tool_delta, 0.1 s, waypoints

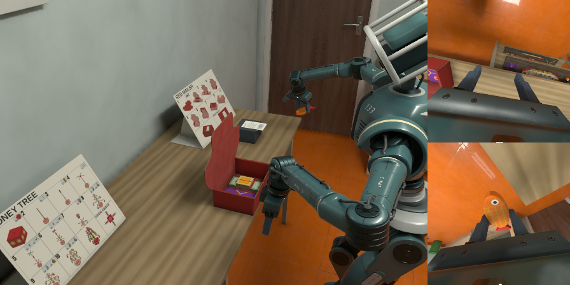R 436 850 1817, 31 91 27, -65 0 76, 45. L 145 800 908, -13 99 5, -38 0 -92, 73. Base. Camera 1763, -2 49 87, 100 3 0

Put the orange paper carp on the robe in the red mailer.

R555484475491500480496 L500500500500499500500 B500500500
